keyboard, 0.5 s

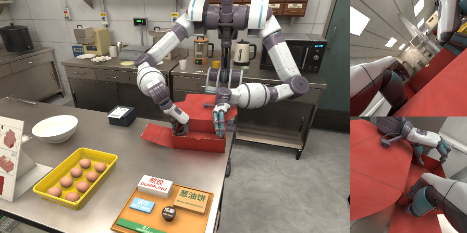R 3 641 983, -12 98 19, 92 18 -34, 0, tips 19 46 153, 30 61 153, 6 66 153. L 201 587 875, 1 71 -70, 26 68 69, 78, tips 23 -7 152, 30 -104 154, 6 -105 155. Base. Camera 1464, -1 49 87, 100 2 0

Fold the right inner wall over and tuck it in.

L> d1 w2 k2 thumb 1 -4 1 index 1 1 0 middle 0 2 0
